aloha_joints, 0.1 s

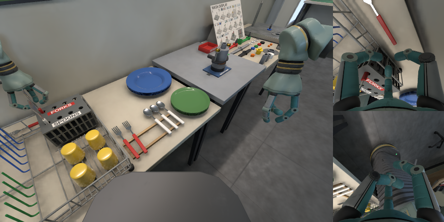R joints 112 55 -110 94 -113 131 -10, 425 -356 914, -34 -1 -94, -94 0 34, 29, tips 0 26 111, 18 10 147, -18 11 146. L joints 93 52 -87 40 -132 123 -16, 545 551 860, -7 -7 -100, 79 61 -10, 30, tips 0 23 133, 19 -12 133, -19 -12 132. Torso joints 237. Base. Head 0 46. Camera 106 1 1274, 69 0 -72, 0 -100 0
[1.621, 0.900, -1.515, 0.705, -2.308, 2.149, -0.274, 0.21, 0.000, 0.023, 0.133, 0.019, -0.012, 0.133, -0.019, -0.012, 0.132, 1.959, 0.954, -1.912, 1.635, -1.978, 2.287, -0.173, 0.21, 0.000, 0.026, 0.111, 0.018, 0.010, 0.147, -0.018, 0.011, 0.146, 0.237, 0.000, 0.000, 0.000, -0.001, 0.798]

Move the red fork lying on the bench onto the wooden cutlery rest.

[1.518, 0.948, -1.469, 0.670, -2.276, 2.041, -0.229, 0.21, 0.000, 0.023, 0.133, 0.020, -0.012, 0.133, -0.020, -0.012, 0.132, 1.958, 0.953, -1.913, 1.634, -1.978, 2.287, -0.174, 0.20, 0.000, 0.026, 0.110, 0.018, 0.011, 0.146, -0.018, 0.010, 0.146, 0.237, 0.000, 0.000, 0.000, 0.000, 0.798]
